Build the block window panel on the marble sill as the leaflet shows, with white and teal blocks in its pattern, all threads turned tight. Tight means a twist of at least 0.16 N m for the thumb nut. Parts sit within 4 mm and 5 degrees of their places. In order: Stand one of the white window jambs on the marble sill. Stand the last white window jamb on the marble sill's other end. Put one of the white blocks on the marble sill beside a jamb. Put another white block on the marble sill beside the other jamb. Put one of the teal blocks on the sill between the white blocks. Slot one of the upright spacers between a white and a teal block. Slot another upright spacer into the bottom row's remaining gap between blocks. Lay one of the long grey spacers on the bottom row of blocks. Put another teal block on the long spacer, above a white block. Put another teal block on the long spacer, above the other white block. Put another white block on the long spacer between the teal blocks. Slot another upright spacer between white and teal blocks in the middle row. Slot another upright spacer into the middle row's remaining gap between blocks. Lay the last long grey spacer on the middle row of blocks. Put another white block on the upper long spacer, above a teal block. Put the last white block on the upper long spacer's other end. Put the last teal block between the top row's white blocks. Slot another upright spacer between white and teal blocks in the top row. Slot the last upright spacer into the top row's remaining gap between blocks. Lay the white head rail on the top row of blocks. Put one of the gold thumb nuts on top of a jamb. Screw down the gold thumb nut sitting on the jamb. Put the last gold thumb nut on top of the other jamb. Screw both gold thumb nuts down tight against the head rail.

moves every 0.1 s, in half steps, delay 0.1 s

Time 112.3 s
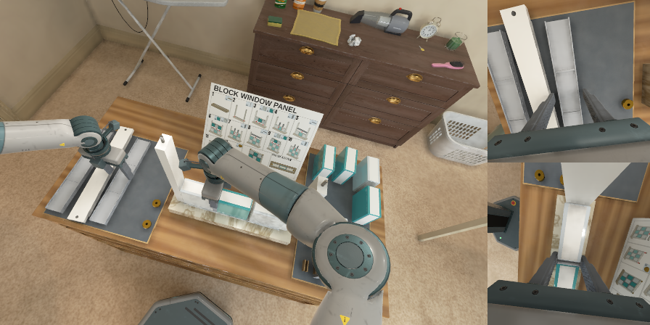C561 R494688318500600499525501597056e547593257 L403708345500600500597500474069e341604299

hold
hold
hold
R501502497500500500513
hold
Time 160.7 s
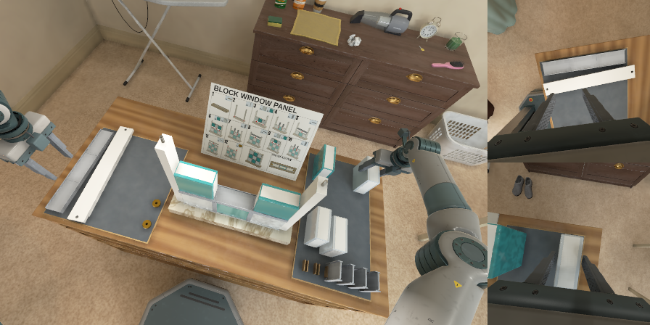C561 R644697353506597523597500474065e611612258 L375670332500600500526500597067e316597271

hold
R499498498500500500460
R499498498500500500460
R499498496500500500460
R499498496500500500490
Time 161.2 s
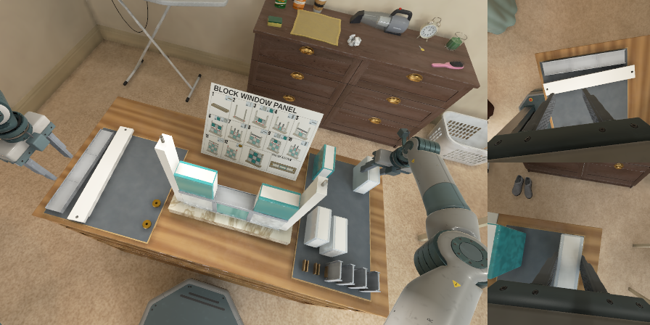C561 R644697353506597523597500474049e611612259 L375670332500600500526500597067e316597271

R499498496500500500490
R499498496500500500490
R499496496
R499478496
R501456498
R501422498
R499398496
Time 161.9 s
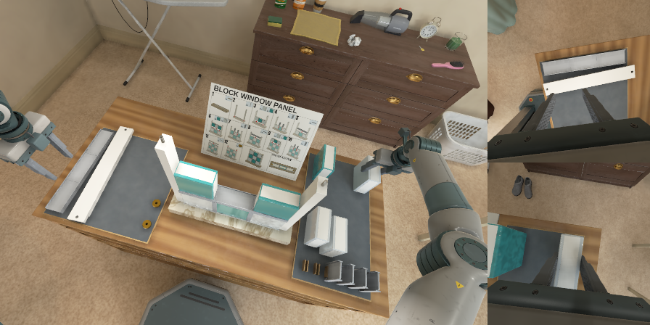C561 R644694353506597523597500474049e611610258 L375670332500600500526500597067e316597271

R497378497
R497370495
R488372485500494500500
R475384469500490500500
R454418442500480500500e543450427
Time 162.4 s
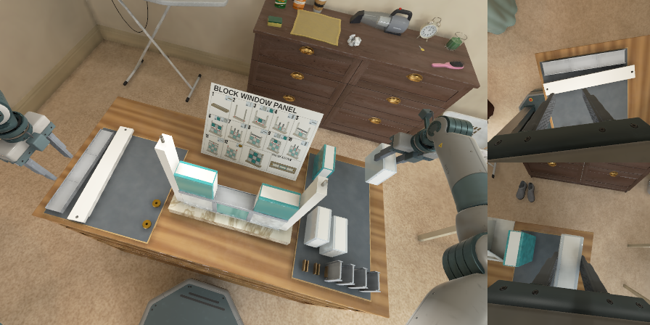C561 R644670352506597523597500475049e614598255 L375670332500600500526500597067e316597271

R432452417501474502500e554464407
R417478400501468502500e555476396
R410488396501464502500
R408492394499464502500
R408492394499464502500
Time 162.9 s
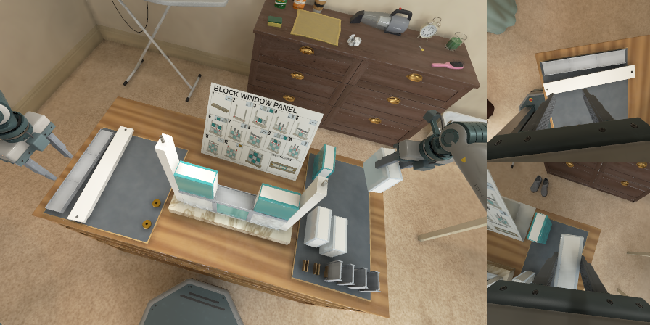C561 R630659336502597525600499493049e625589234 L375670332500600500526500597067e316597271

R408492394499464502500
R408490394499464502500
R407490392499462502500
R407490392499462502500e516506427
R407490392499462502500e513502430
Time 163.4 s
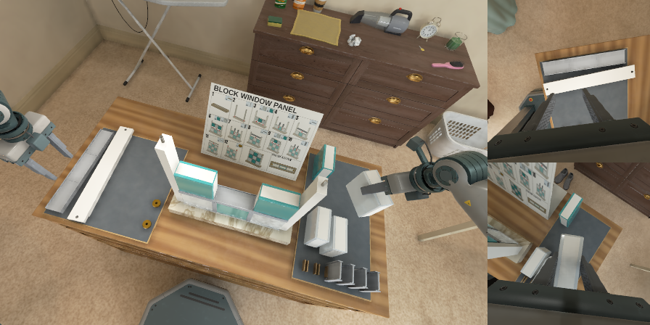C561 R613658316496597524599499517049e632590214 L375670332500600500526500597067e316597271

R409492392499464502500e510504435
R409490392498464501500e507508442
R407490392498464501500e507508442
R404490397501464502500e504506451
R401490402499462502500
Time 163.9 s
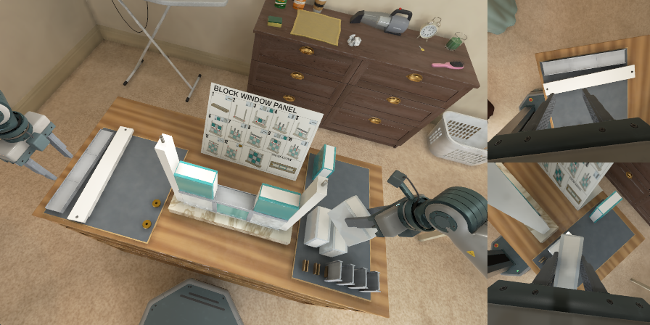C561 R591656291490597522589499545049e634592199 L375670332500600500526500597067e316597271

R391488415499460502500
R381486434498458501500
R370486462498458501500
R364486488498460501500e488464603
R364486509499462502500e474456629
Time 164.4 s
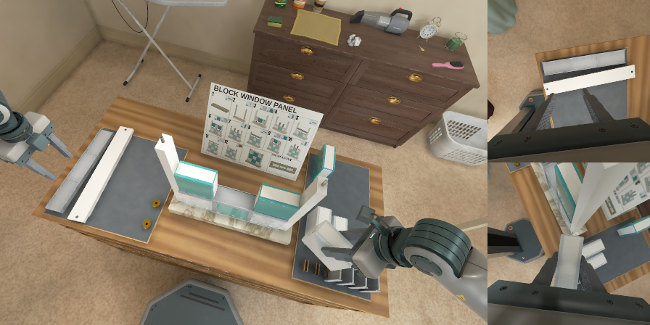C561 R571654275484597519574499567049e634591199 L375670332500600500526500597067e316597272

R363484522501462502500e463452642
R364484526501464502500e453456649
R365484530501464502500e439458653
R365484530501464502500e430462649
R367484529501464502500e420466643
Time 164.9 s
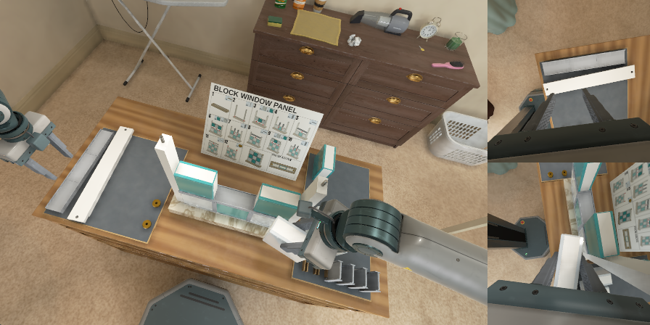C561 R539651279480597512551500586049e626581228 L375670332500600500526500597067e316597272

R369486531501466502500e412474637
R377488537501468502500e411480625
R396498544501476502500e417492607
R416508551501486502500e426504588
R442512546501494502500e444506562
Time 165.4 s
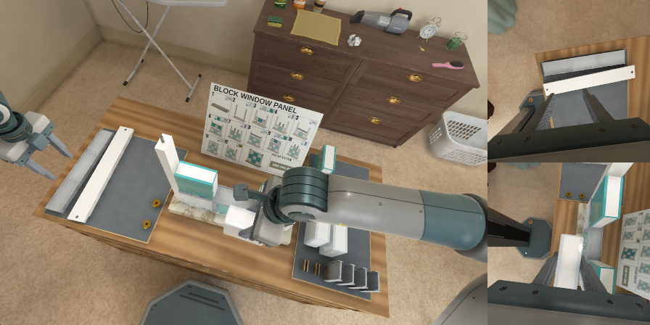C561 R512649287477597506528500596049e608575257 L375670332500600500526500597067e316597271

R461512539
R481506524
hold
hold
hold
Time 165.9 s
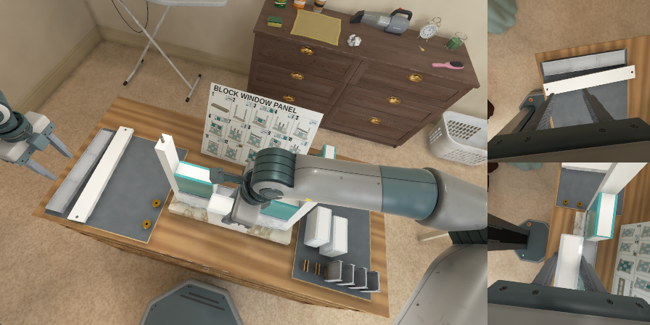C561 R503651295476597506525500597049e600576266 L375670332500600500526500597067e316597271

hold
hold
hold
R503498495
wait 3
R506500513
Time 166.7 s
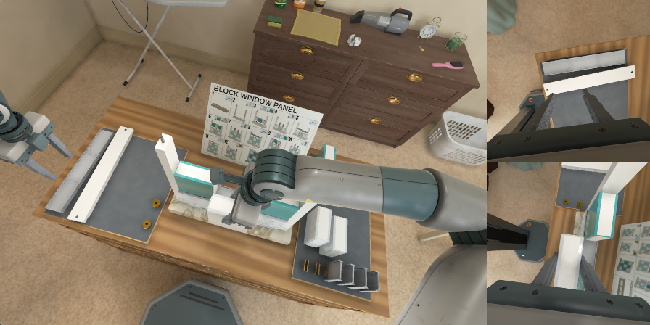C561 R503651295476597506525500597049e600576266 L375670332500600500526500597067e316597271

R508504529
R512504544502500499500
R514504554
R515502558
R517502557
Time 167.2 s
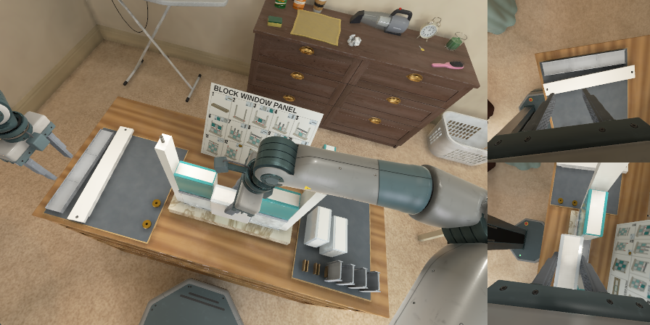C561 R505652303477597506525500597049e600578267 L375670332500600500526500597067e316597271

R516502554
R514502546
R510506530
R506510515
R503514503
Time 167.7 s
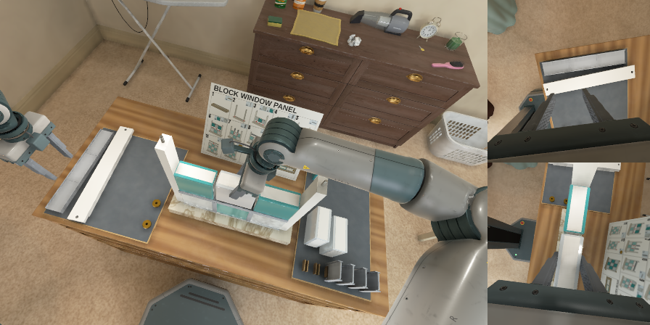C561 R508654314477597506525500597049e598581269 L375670332500600500526500597067e316597271

R501514498e495508505
R501514496e499504502
R501512496
hold
R501502498
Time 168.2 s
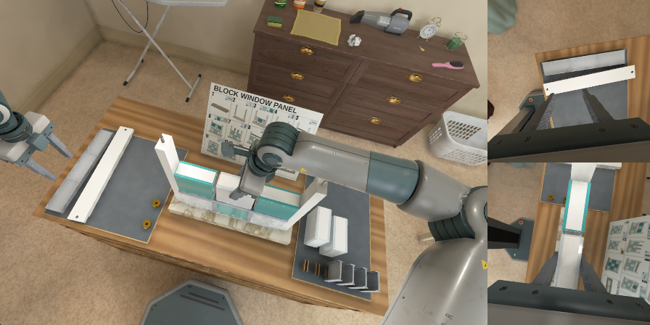C561 R508657314477597507525500597049e598582270 L375670332500600500526500597067e316597271

hold
hold
R501500498500500500519
hold
hold
hold
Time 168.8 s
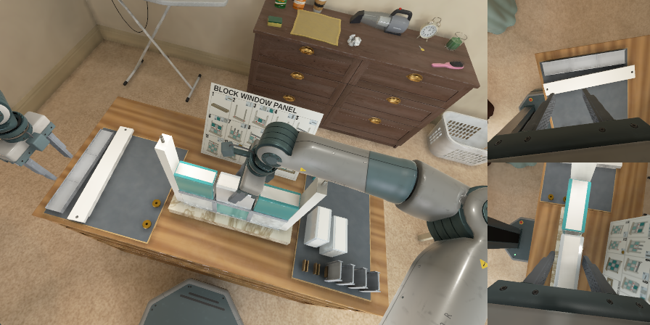C561 R508658314477597506525500597068e598582270 L375670332500600500526500597067e316597271

R501488496
R501468496
R503440495
R502412493
R506410469
R514430428e525456460
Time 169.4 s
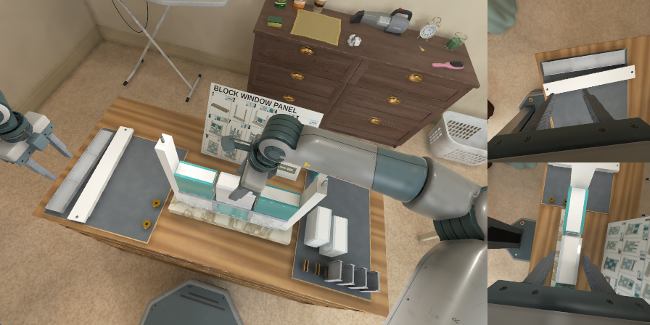C561 R508650314477597506525500597068e598578269 L375670332500600500526500597067e316597271

R525460390e545466443
R534480371
R549494373
R571506386
R593518407
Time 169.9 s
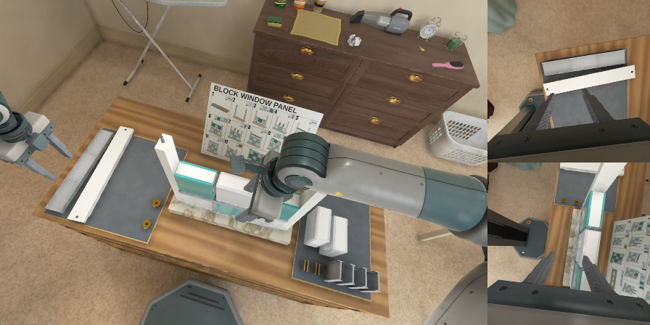C561 R513640294477597507526499597068e607571256 L375670332500600500526500597067e316597271

R611528429e585542382
R622534447e581550375
R629536457e573554369
R630536461e562556368
R629538464e552558368
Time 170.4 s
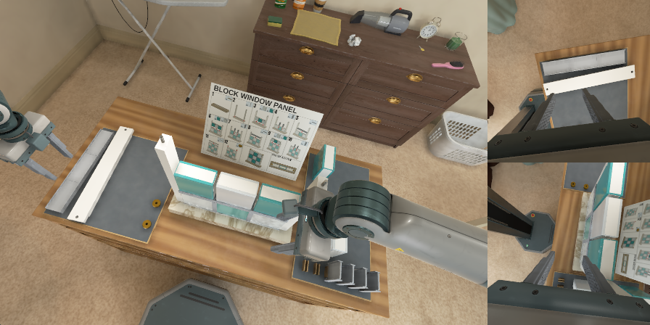C561 R536646279476597507525499597068e625580231 L375670332500600500526500597067e316597271

R627540464e540554371
R627544464e529552376
R625550463499500496500e521546383
R623556463498502494500e513542393
R619562464498502492500
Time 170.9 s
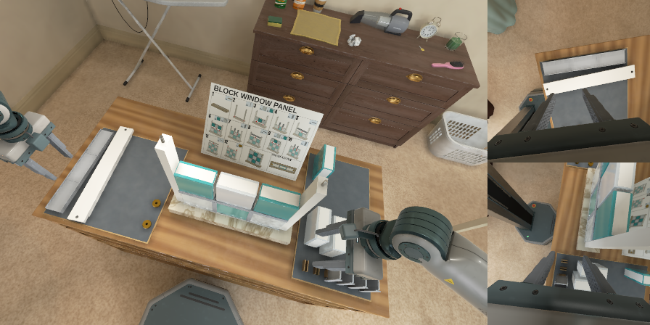C561 R563655271476597506525500597068e634592202 L375670332500600500526500597067e316597271

R616568463497502490500
R612574462497502488500
R610578462497504488500
R600578465497504488500
R587576471499504490500
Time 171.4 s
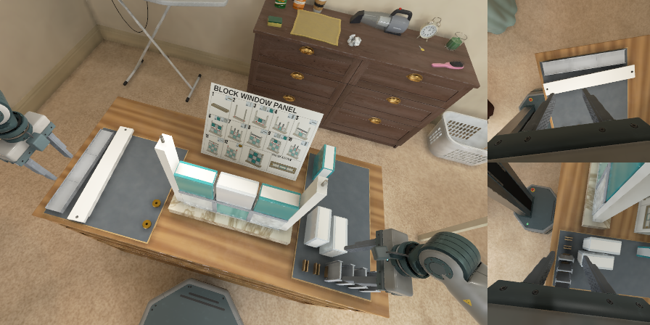C561 R588670264482598505527500596068e635600182 L375670332500600500526500597067e316597271

R564570477
R536562486
R515544494
R502524499499500498500
hold
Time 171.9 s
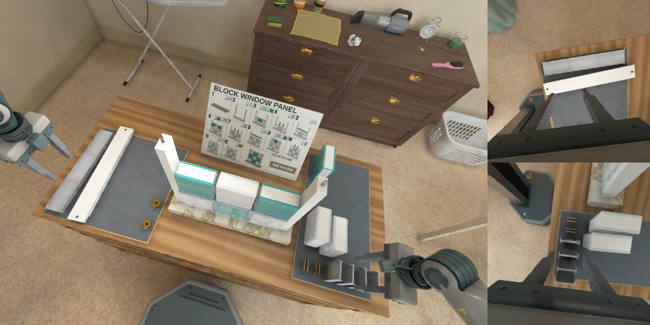C561 R601685259486599504528500596068e634603176 L375670332500600500526500597067e316597272

hold
hold
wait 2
R498498499
hold
hold
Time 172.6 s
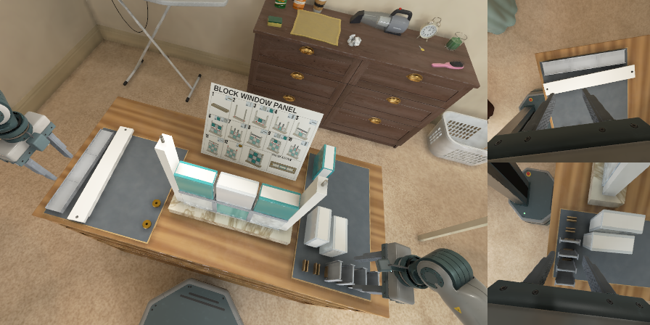C561 R601686260487599504528500596068e634603177 L375670332500600500526500597067e316597272

hold
R498512499500498500500
R495528497
R495546497
R498554499
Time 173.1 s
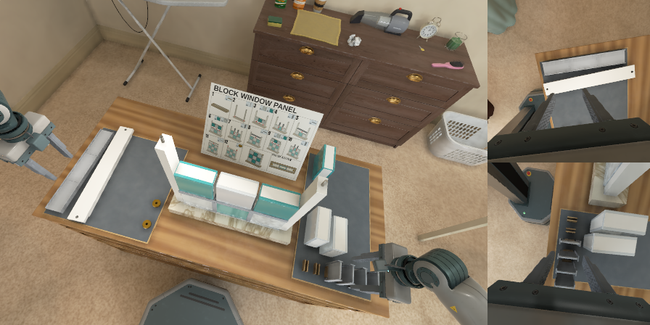C561 R601689260486599504527500596068e634603177 L375670332500600500526500597067e316597272

R499552498
R499544498
R499526498
R499512498
hold
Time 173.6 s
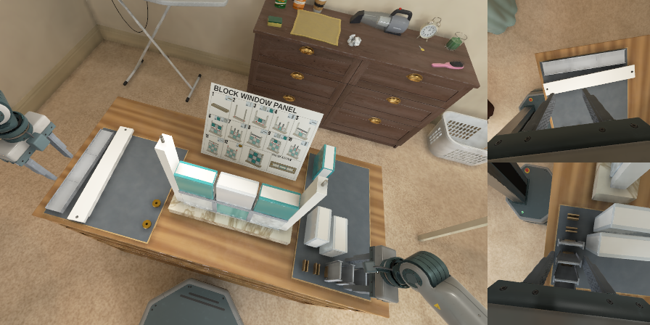C561 R600699260486599504527500596068e634605180 L375670332500600500526500597067e316597272

hold
hold
R499498498500500500460
R499498498500500500460
R499498498500500500460
R499498498500500500490
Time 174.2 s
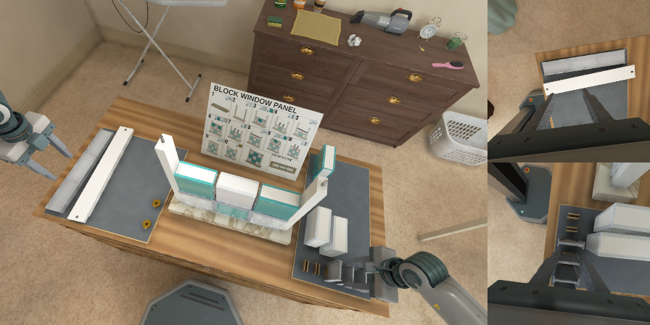C561 R601699260486599504527500596056e634605180 L375670332500600500526500597067e316597272

R499498498500500500490
R499498498500500500490
R499488498
R499468498
R499438498
R499410498
R499390498
R499374498
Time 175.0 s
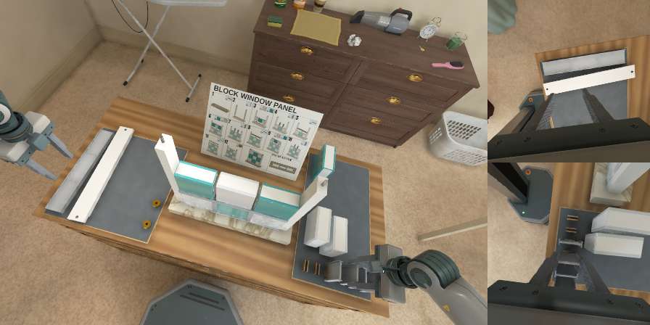C561 R601690260487599504527500596056e634604178 L375670332500600500526500597067e316597272

R488368501
R468370504e502472516 Le503498503
R443382513
R420396519500498500500
R403410524
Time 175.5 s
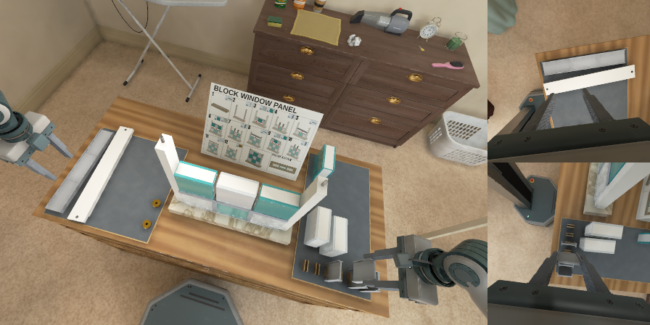C561 R596663261487599504528500596056e634599178 L375670332500600500526500597067e316597272

R393416526e500454593
R389422527e496446600
R387426528e490442608
R382434529e481438617
R378444532e475438623
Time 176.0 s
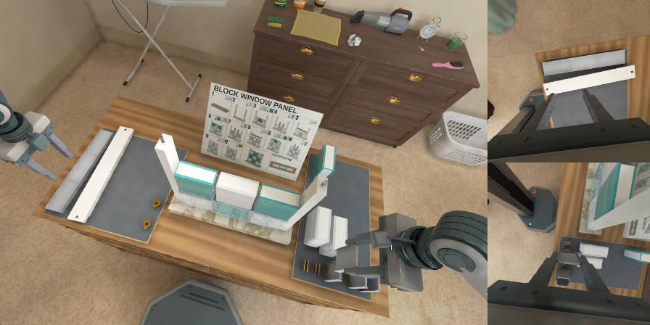C561 R574645267487599504527500596056e634589197 L375670332500600500526500597067e316597272

R374452533e464434628
R373456536501498502500e456438630
R373460536e445436628
R373460536e435436627
R373460536e423436624
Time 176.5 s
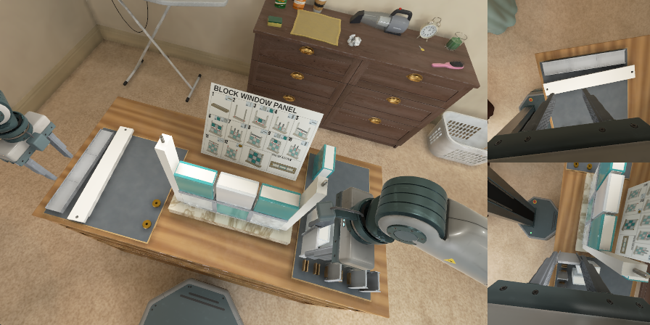C561 R547634275487599504526500597056e626575225 L375670332500600500526500597067e316597272

R373460536e417438617
R372462534e410442611
R373460536e403444602
R375460537e399450595
R379462543e395456588
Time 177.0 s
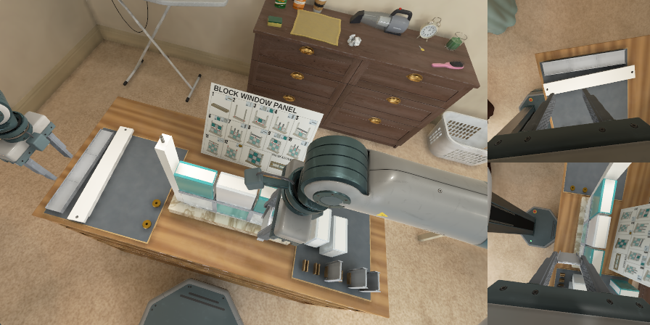C561 R520626283487599504526500597056e607561250 L375670332500600500526500597067e316597271

R391468556e399468581
R407478579e408484574
R433488599e422502566
R458500613e437518558
R478510611e451526550
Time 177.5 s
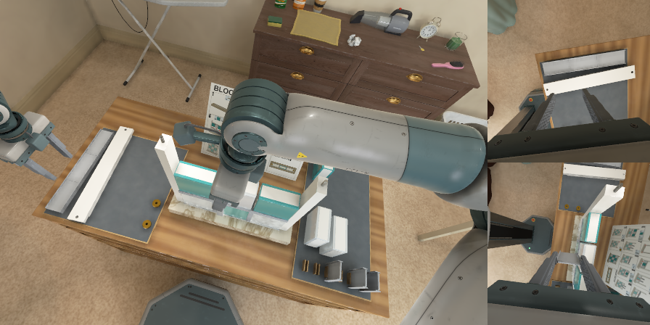C561 R498620295487599503526500597056e586554268 L375670332500600500526500597067e316597271

R490520602e460532544
R495528576e473528532
R501536541
R502534514
hold
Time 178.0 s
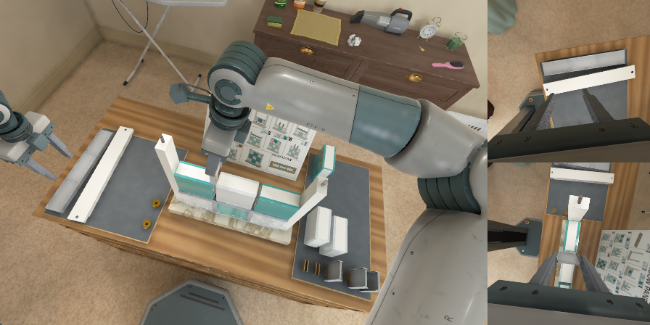C561 R493625317487599503526501597056e578559276 L375670333500600500526500597067e316597271

hold
R503500497
hold
hold
R503498497500498500500
hold
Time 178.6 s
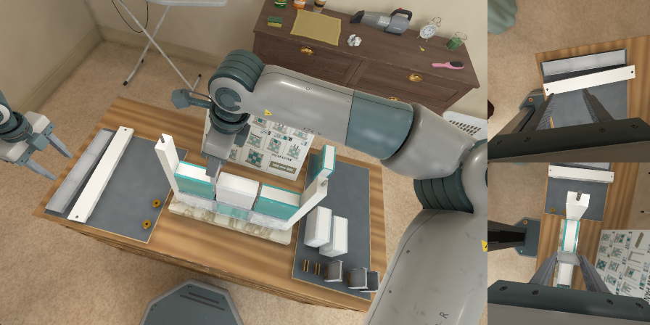C561 R493628318487599504526500597056e578561277 L375670332500600500526500597067e316597271

R503504497
R503512497
R503518497
R503518497501500502500
R501518498
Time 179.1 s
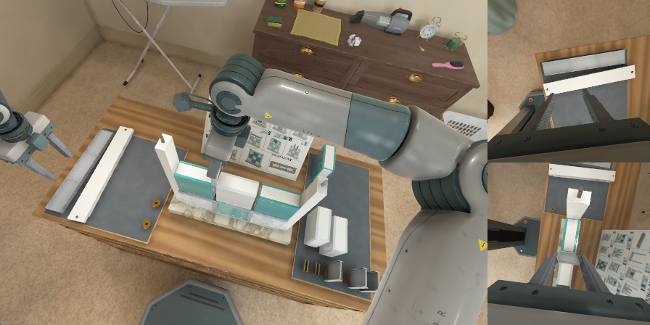C561 R493630318487599504525500597056e578562277 L375670332500600500526500597067e316597271

R501522496
R501530496
R503540495
R501552498
R501560498
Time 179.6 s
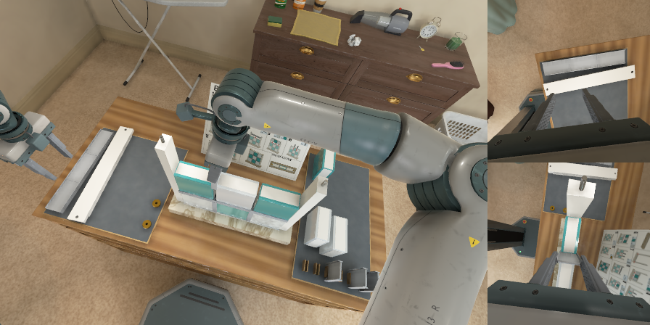C561 R493636318486599504525500597056e579566278 L375670332500600500526500597067e316597271

R501568498
R501570496
R501568496e497536513
R501566496
R501558498
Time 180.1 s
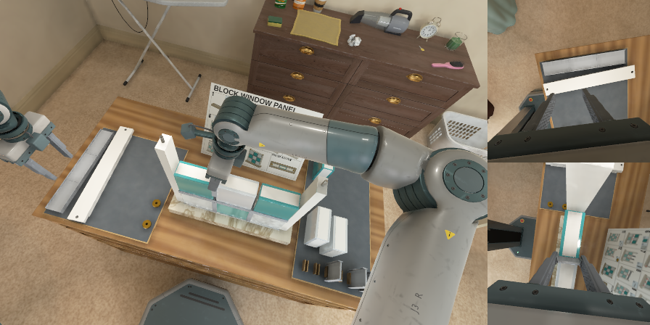C561 R493651318486599504525500597056e580574281 L375670332500600500526500597067e316597271

R501546498
R501526498
hold
hold
R501502498
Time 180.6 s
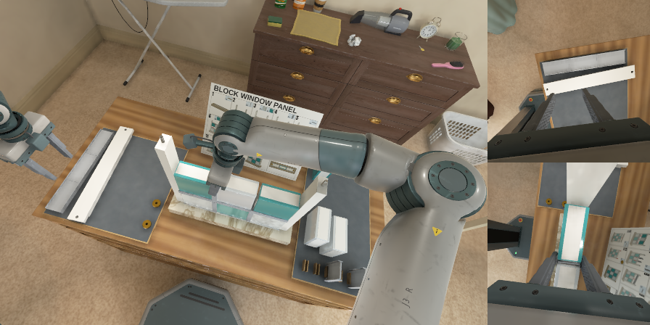C561 R493659318486599504525500597056e580578282 L375670332500600500526500597067e316597271

hold
R501502498500500500513
hold
hold
hold
R503494495
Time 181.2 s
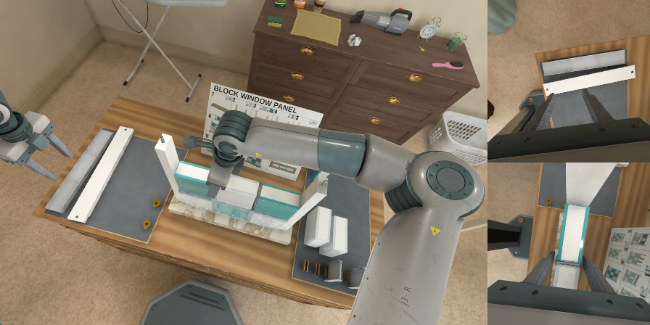C561 R493659318486599504525500597069e580579282 L375670332500600500526500597067e316597271

R503476495
R501454498
R501424498
R503408489
R510416452e514446474
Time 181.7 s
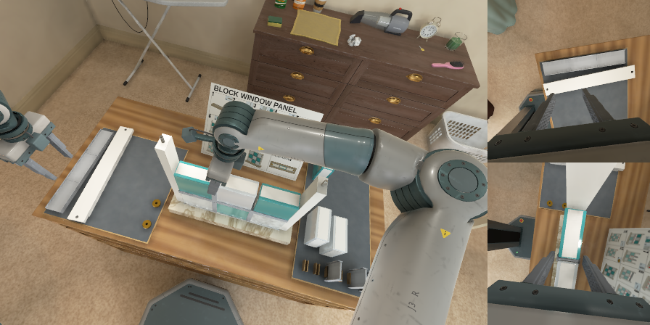C561 R493651318486599504525500597069e580575281 L375670332500600500526500597067e316597271

R518440410e531452463
R528466381e546462455
R538484370
R559498379
R581508392
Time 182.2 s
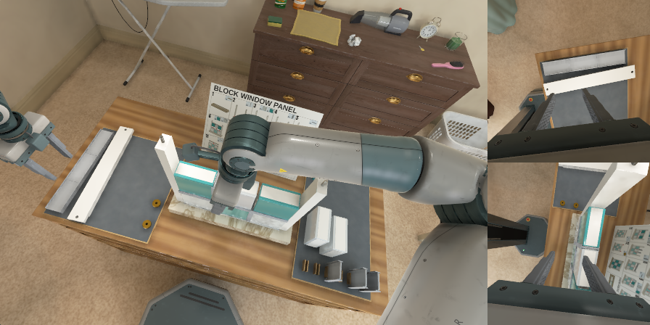C561 R498641298486599505525499597069e587565273 L375670332500600500526500597067e316597271

R604516416e596520418
R620522437e603532406
R628528451e603542398
R632530459e597552391
R630530461e593552382
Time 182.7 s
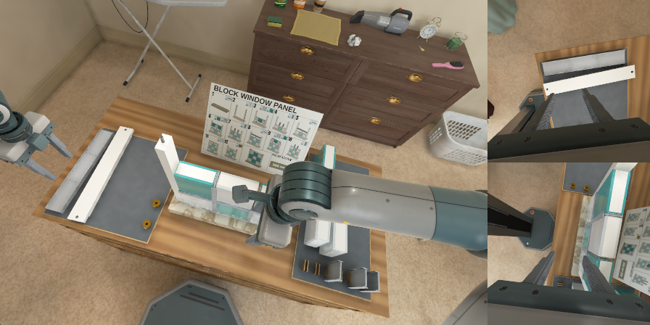C561 R521645283485599504525499597069e608569254 L375670332500600500526500597067e316597271

R631530463e583552376
R631530463
R631530463
R631532463
R631532463499500496500
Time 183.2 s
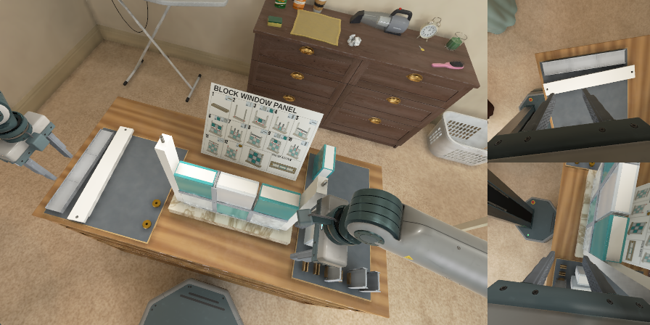C561 R549651275485599504525500597069e627581226 L375670332500600500526500597067e316598271

R629538464e532546378
R627542464498500494500e522538387
R625550463498500492500
R623554463497502490500
R620560460497502488500
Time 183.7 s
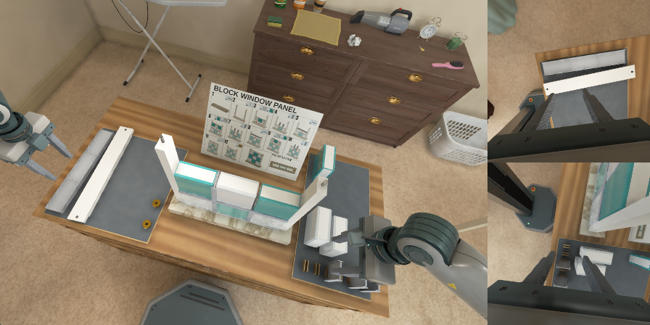C561 R577661268488599503525500597069e634592199 L375670332500600500526500597067e316598271

R618564460496502486500
R618566460498500486500
R616566463498500486500
R603566466497500488500
R583564472497502490500
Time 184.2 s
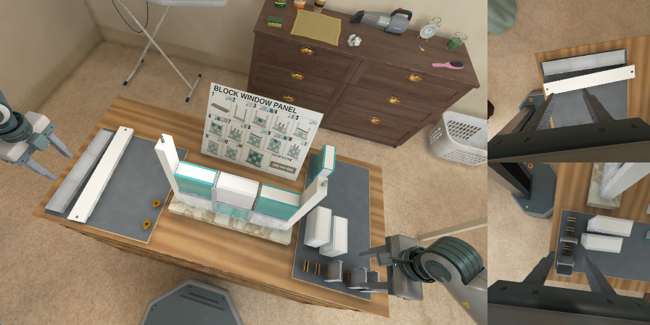C561 R602675260496600501525500597069e634600181 L375670332500600500526500597067e316598271

R553560482
R527550491
R507532496
hold
hold
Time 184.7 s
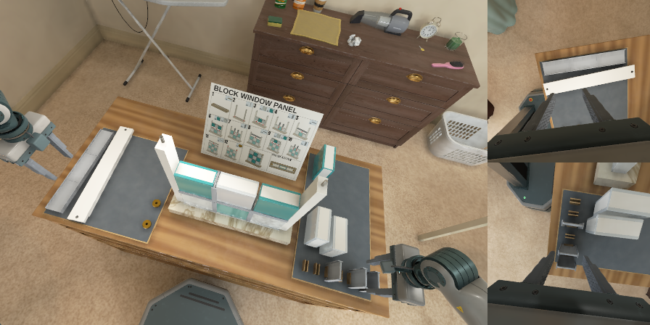C561 R612686257499600500526500596069e634603176 L375670332500600500526500597067e316598272

hold
hold
R498514499499498498500
R495528497
R495546497
R498554499e504502515
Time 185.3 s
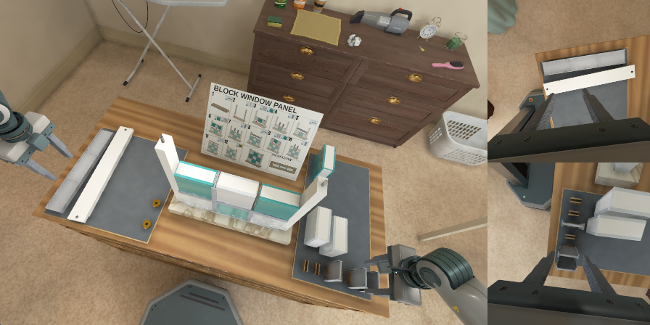C561 R611689257500600500526500597069e634603177 L375670332500600500526500597067e316598272

R499554498e505500517
R499544498
R499528498502500499500
hold
hold
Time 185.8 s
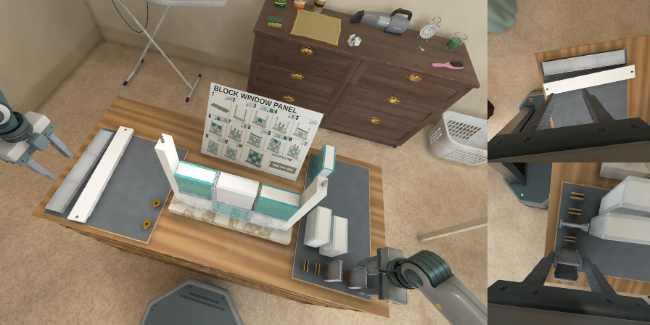C561 R611698257500600499525500597069e634604180 L375670332500600500526500597067e316597272

hold
R501498498500500500460 L498504501500508500503
R501498498500500500460 L495510505500516500500
R499498498500500500460 L492516510500526500500
R499494498500500500490 L490522515500532500500
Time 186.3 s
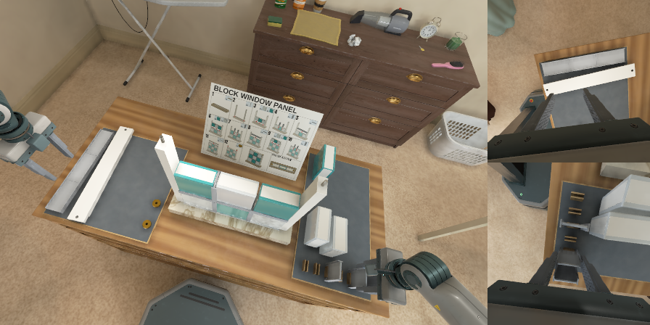C561 R611699257500600500525500597056e634604180 L375671333500600500530500595070e316597272

R499476498500500500490 L488526518500540500500
R499452498500500500490 L487530520500544500500
R499422498 L487530520500546500500e507494512
R499398498 L487530522502546499500e507490512
R498378499 L487530522502546499500e508496516
